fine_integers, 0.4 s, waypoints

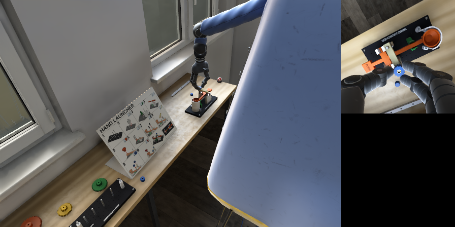R 664 -672 896, 0 1 -100, 49 87 1, 14, tips 0 -20 176, 15 17 179, -15 15 178. Base. Camera 8 454 1701, 50 -61 -62, -81 -58 -8
66364,-67190,89597,8011,30349,111,1377,0,-2031,17646,1517,1731,17889,-1517,1461,17762,0,0,0

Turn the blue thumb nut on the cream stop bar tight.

66390,-67156,89517,-367,31361,61,2544,0,-2351,17632,1517,2046,17773,-1517,2053,17756,-6,7,-1
